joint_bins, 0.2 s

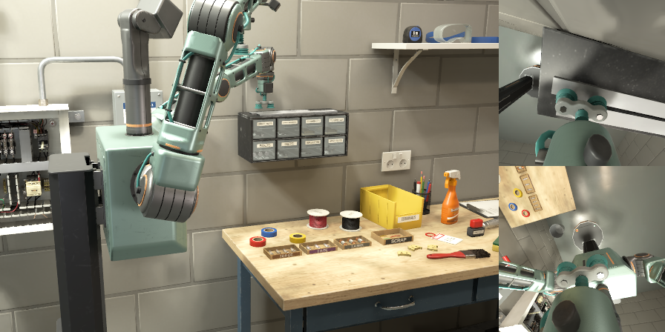R joints 165 2 58 69 -44 -110 99, 317 30 1606, 0 0 -100, 0 -100 0, 40. L joints 126 26 -22 22 22 -100 34, 599 608 1394, 0 1 -100, 100 0 0, 40. Torso joints 836. Camera -117 -1303 1641, 32 92 -23, 95 -32 0

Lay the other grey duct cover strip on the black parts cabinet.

128 129 128 129 128 128 128 255 155 109 131 174 156 145 114 255 128
